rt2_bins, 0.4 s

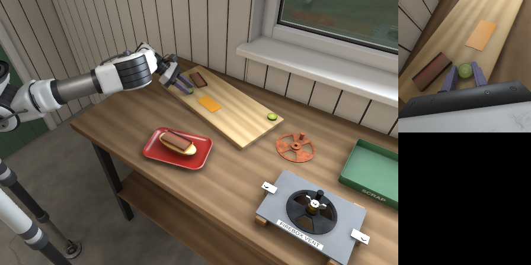R 846 -37 36, 43 -62 -66, -82 -57 0, 34. Base. Camera 260 -801 746, 45 54 -71, 75 -66 -3

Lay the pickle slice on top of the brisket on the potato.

0 121 121 157 128 128 128 178 128 128 128
